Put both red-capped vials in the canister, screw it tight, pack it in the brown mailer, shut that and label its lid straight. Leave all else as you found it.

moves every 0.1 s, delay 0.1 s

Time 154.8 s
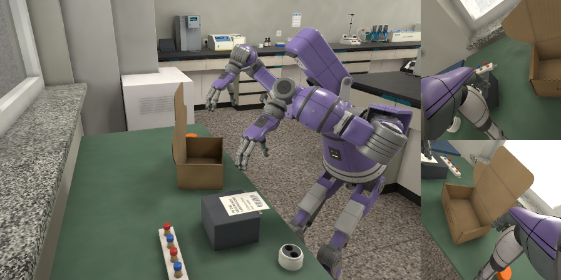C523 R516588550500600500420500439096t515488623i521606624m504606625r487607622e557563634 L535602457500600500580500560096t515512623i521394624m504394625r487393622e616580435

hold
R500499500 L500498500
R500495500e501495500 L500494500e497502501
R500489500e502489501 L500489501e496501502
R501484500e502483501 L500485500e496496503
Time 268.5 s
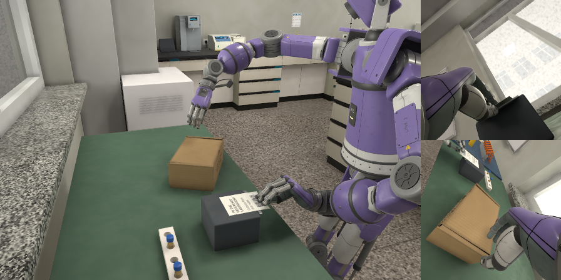C523 R492601534478597504474498404037t515521624i521573625m504572625r487573621e568531587 L537617426407526473525597507000t515460624i522449625m505449625r487450622e614582388

L502488501
L503480501
L505472502
L502468504
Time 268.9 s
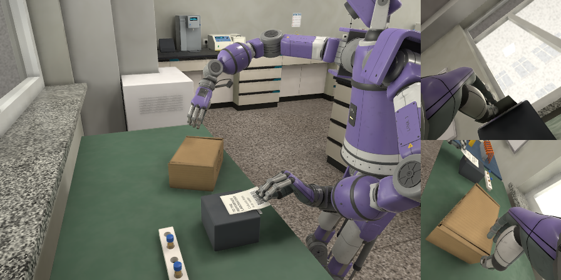C523 R491601534478597504474498404037t515521624i521573625m504572625r487573621e568531587 L538612426407526473525596507000t515459624i522449625m505449625r488452621e614580386

L497471510500502501500
L491478519500504501500
L485486531500506501500e486507508
L480493540500507500500e481515515
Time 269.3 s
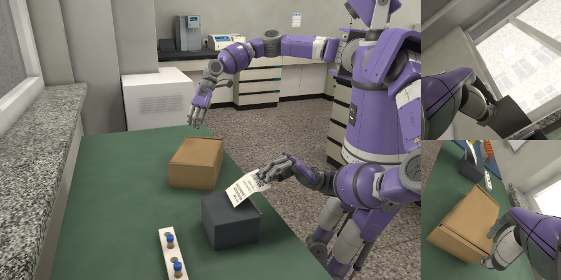C523 R492601534478597504474498404037t515521624i521573625m504572625r487573621e568531587 L537600431407526476525597507000t515459624i522449625m505449625r488453621e614576383

L476496546500508500500e479518520
L475498547500509500500e479518522
L475499547500509500500e478517524
L476501546500509500500e478516525
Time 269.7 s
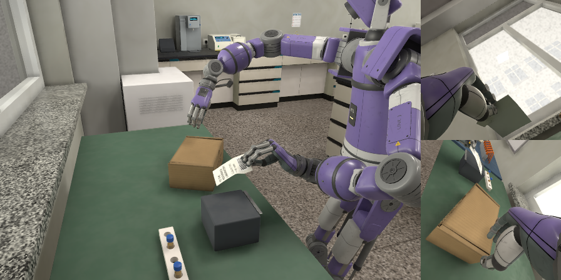C523 R491600534478597504474498404037t515521624i521573625m504572625r487573621e568531587 L527598449404526486525597504000t515459624i522449625m505449625r488453621e605583391

L476499547500509500500e478513526
L475499547500509500500e477511527
L475499547500509500500e477509528
L476500546500509499500e478507529
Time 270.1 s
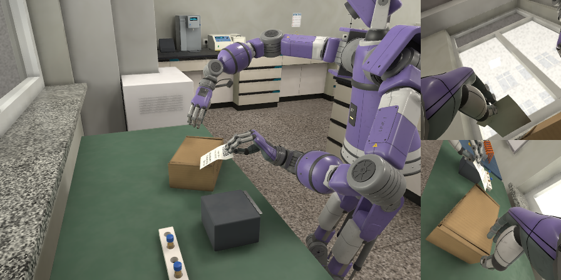C523 R492601534478597504474498404037t515521624i521573625m504572625r487573621e568531587 L517598470403525498525597501000t515459624i522449625m505449625r488453621e596589403

L476498546500509499500e478504530
L476499545500509500500e478503530
L478501540500508500500e481502528
L483503532500506499500t503481492m500507496e485501524
